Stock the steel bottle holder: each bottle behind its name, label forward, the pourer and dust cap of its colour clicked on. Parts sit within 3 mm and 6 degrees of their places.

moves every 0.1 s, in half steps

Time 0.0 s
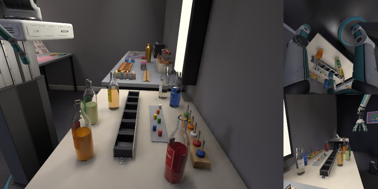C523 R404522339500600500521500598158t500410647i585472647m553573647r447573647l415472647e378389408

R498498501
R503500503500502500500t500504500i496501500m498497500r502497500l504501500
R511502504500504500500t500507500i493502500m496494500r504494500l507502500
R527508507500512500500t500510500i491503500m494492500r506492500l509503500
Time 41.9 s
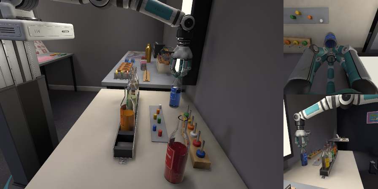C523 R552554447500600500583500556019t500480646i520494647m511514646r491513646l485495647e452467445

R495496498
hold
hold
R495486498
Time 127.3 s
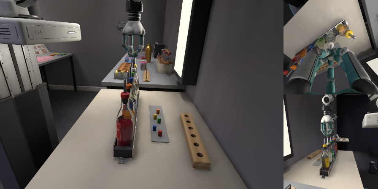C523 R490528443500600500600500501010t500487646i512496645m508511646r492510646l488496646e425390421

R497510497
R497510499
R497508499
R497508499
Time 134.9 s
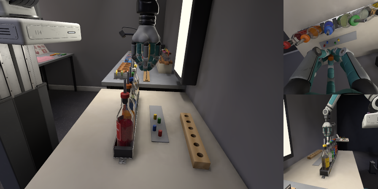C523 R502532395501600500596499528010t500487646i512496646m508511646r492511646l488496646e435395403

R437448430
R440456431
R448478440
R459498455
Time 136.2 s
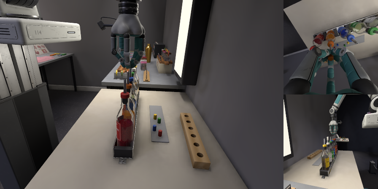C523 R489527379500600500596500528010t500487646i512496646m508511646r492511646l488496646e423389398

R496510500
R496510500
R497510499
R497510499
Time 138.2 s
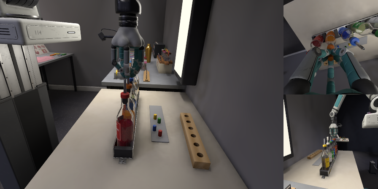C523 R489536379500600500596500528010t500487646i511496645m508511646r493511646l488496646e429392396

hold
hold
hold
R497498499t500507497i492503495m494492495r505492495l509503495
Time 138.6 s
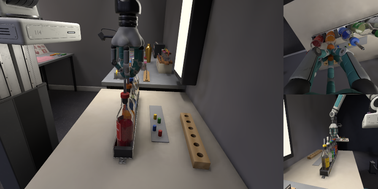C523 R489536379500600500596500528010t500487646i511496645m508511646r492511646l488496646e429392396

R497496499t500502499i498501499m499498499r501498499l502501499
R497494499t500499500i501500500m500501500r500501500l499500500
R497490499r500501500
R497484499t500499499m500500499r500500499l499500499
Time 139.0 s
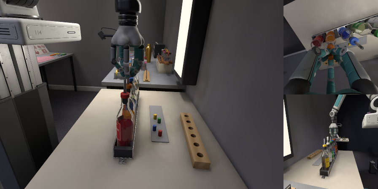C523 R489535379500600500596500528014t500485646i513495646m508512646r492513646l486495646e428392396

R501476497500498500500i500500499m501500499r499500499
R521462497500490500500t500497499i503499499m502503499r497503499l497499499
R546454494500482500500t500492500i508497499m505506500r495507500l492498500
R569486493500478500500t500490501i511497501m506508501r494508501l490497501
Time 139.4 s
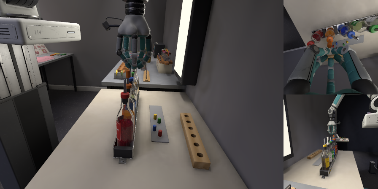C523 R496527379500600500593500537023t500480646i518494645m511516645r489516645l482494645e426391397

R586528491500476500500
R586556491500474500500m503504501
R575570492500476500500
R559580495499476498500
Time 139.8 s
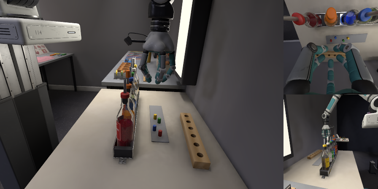C523 R514540377499600500584501554035t500474647i524492646m515521647r485521647l476492646e444402394

R544588495499476498500
R533596496501476497500
R523602496501476497500
R512604497499476498500
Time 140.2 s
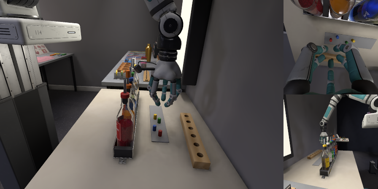C523 R522563377499600500573500569035t500474647i525492646m515521647r485521647l476492646e458418391

R504602498499476498500
R499594498499482498500
R497580499499490498500
R497552499
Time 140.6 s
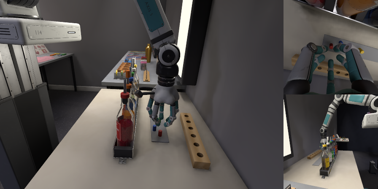C523 R522582377500600500564501577035t500474647i525492646m515521647r485521647l476492646e466434390

R497526499
hold
R497500499
hold
hold
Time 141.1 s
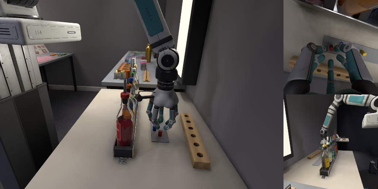C523 R522584377500600500564500577035t500474647i525492646m515521647r485521647l476492646e467436389

R498512501t500504500i497501500m498497500r502497500l503501500
R498528501t500507500i494502500m496494500r504494500l506502500
R498544501502498499500t500510500i491503500m494492500r506492500l509503500
R500548500t500511500i489503500m493491500r507491500l511504500
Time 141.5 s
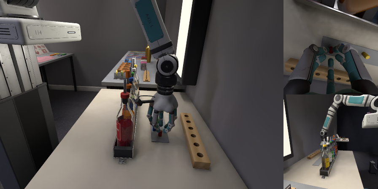C523 R522590377500600500564500577024t500481647i520494647m512516647r488516647l480493647e469441389

R498538501t500502499i497501499m498497499r502497499l503501499
R498518501500500500500t500506497i491503496m495492496r505492496l509503496
R497506499t500501500i498501500m499499500r500499500l502501500
Rt500499501i501500501m500501501r499501501l501500501
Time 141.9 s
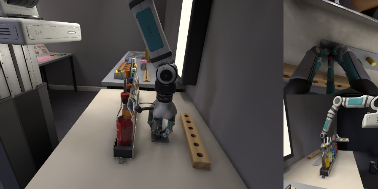C523 R522596377500600500563500577012t500486646i514496646m508511646r492511646l487496646e470446389

Rt500502499i497501498m497497498r503497498l503501498
Rt500506495i490503493m493491493r507491493l510503493
Rt500509494i486504491m491488491r509488491l513504491
Ri488504493m492489492
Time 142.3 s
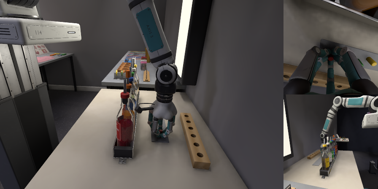C523 R522596377500600500564500577010t500487645i513496645m508510645r492510645l488496645e470446389

R497496499r508490493l511503493
R497488499
R497474499r508491493
R499446498
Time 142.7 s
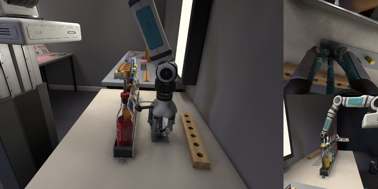C523 R522594377500600500564500577010t500487645i513496645m508510645r492510645l488496645e470444389

R497420499
R495402498
R492396497
R488396492
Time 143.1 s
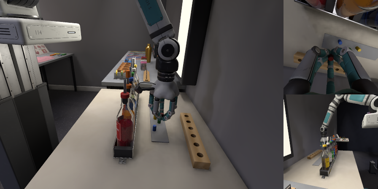C523 R522574377500600500564500577010t500487645i513496645m508510645r492510645l488496645e463428390

R479398488
R470400483
R462404480
R453408475
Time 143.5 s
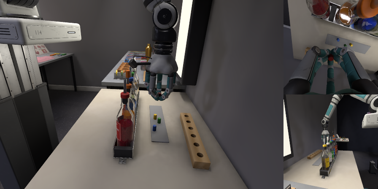C523 R516552373501600500564500577010t500487645i513496645m508510645r492510645l488496645e451411391

R446414470
R438422465t500507496i488504493l511502494
R432428461
R429434460
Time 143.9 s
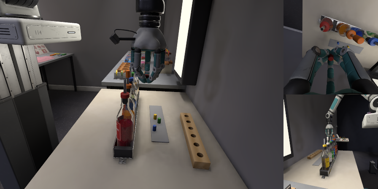C523 R503534366501600500564499577010t500487645i513496645m508510645r492510645l488496645e436397390

R430442462
R438464465
R450486472
R471502485
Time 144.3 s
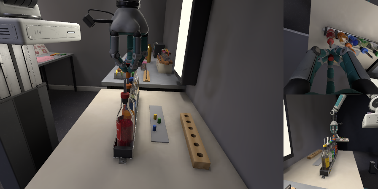C523 R489526358500600501564499577010t500487645i513496645m508510645r492510645l488496645e424391390

R489508494
hold
hold
hold
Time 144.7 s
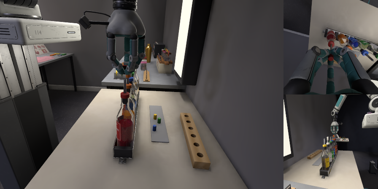C523 R488527358500600500564500577010t500487645i513496645m508510645r492510645l488496645e424391389

hold
R497502499
R498506501
R496508502
R496510502
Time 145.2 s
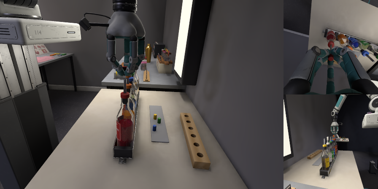C523 R488528358500600500564500577010t500487645i513496645m508510645r492510645l488496645e425391389

R498510501
R498510501
R497510499m492490492r509491493l511501494
R497510499
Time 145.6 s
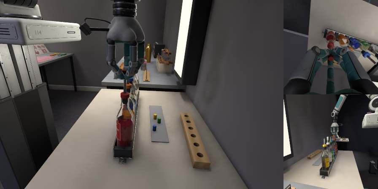C523 R488531358500600500564500577010t500487645i513496645m508510645r492510645l488496645e427392388

R497508499
R498508501
R498510501
R497510499
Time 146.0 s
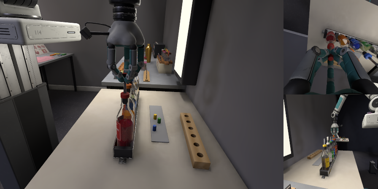C523 R488533358500600500564500577010t500487645i513496645m507510645r492510645l488496645e428393388

R497510499
R497510499
R497510499
R497510499
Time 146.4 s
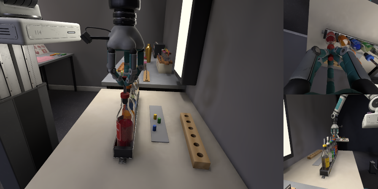C523 R488536358500600500563500577009t500487645i513496645m507510645r492510645l488496645e430394387

R497510499
R497514499
R497518499
R496520500t500508496r508490493l511504493
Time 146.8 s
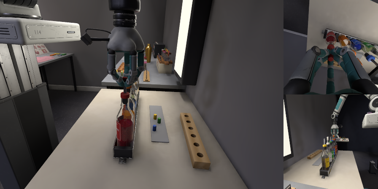C523 R488537358500600500564500577009t500487645i513496645m507510645r492509645l488496645e431395386

R496524500
R499500498
R499498498
hold
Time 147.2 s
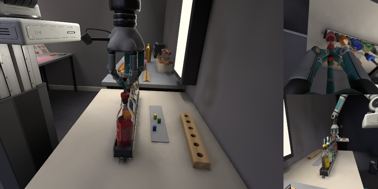C523 R488536358500600500564500577009t500487645i513496645m507510645r492509645l488496644e430395387

hold
hold
hold
R496500500t500504498i494502497m496495497r504495497l506502497
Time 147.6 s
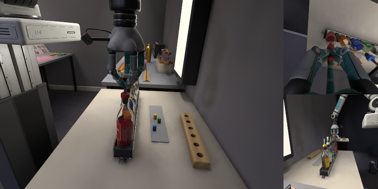C523 R488536358500600500564500577009t500487645i513496645m507510645r492509645l488496644e430395387

R496498500t500500501i499500500m500499500r500499500l501500500
R496496500t500499500i501500500m500501500r500501500l499500500
R496492500m500501500r500501500
R497486499t500499499i501500499m500501499r500501499l499500499
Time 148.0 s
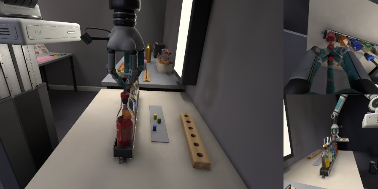C523 R488536358500600500564500577013t500485646i515495646m508512646r491511646l486496645e430394387

R501476502t500499499m501500499r499500499
R513456514500492500500t500495500i505498500m503503499r497504499l495498500
R529444529500484500500t500491500i510496500m507509500r494509500l491497501
R548464548500480500500t500491501i509497501m506508501r495509501
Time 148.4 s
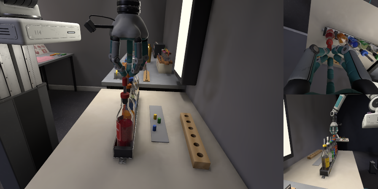C523 R491527361500600500559500581021t500480645i519494645m511515644r488514645l482495645e426392390

R566496562500478500500m504506502l494497502
R572524566500478500500t500497501i502500501l496498501
R569538563502480499500i501500501l498499501
R558556555502480499500
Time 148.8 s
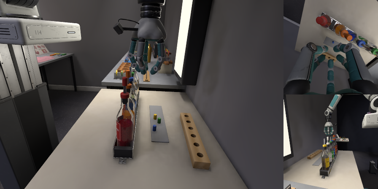C523 R507531376499600500545500589035t500474646i524492646m515521646r485520646l476492646e437397395

R548570546501478497500
R536584536501478497500
R525592526499480498500
R514598516499484498500r500501501
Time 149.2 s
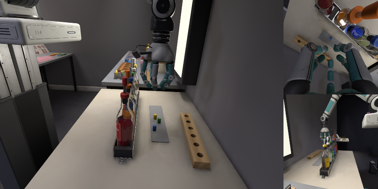C523 R516549384499600500529500596035t500474646i525492646m515521646r485520646l476492647e451409396

R508600507501488497500
R503600501
R497598499500498500500
R496590500
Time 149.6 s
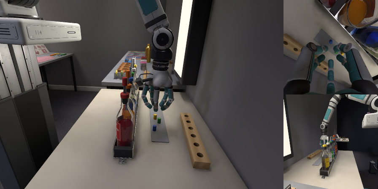C523 R517572385499600500524500597036t500474646i525492646m515521646r485521647l476492647e462424395

R497576499
R497550499501500497500
R497524499
R497506497
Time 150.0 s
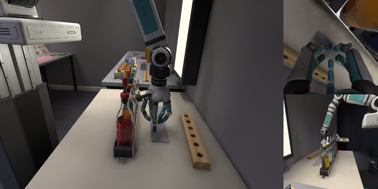C523 R517584386500600500524500597036t500474646i525492646m515521646r485521647l476492647e467433394

hold
hold
hold
R498512501t500503500i497501500m498498500r502496500l503501500
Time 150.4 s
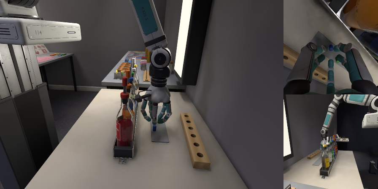C523 R517585385500600500524500597036t500474646i525492646m515521646r485521647l476492647e467433394

R498528501t500507500i494502500m496495500r504494500l506502500
R498544501t500510500i491503500m494492500r506491500l509503500
R499548498t500511500i489503500m493491500r507491500l511504500
R497536499t500505500i493502500m497496500r504495499l505502500
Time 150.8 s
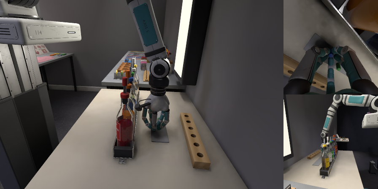C523 R517595386500600500524500597015t500485647i516495647m509513647r491513648l485495647e470441394

R497518499t500505500i495502500m497495500r503495499l506502500
Rt500502499i497501498m498497498r502496498l503501498
R497500499t500506497i492503495m495493495r506492495l509503495
Rt500509494i487504491m491489491r509488491l514504491
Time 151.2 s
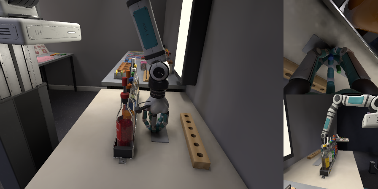C523 R517596386500600500524500597011t500487646i513496646m508511646r492510647l487496646e470443394

Rt500510494i486505491m491488491r510487490l514504491
Rr510488491
Ri487504492m492489492
hold
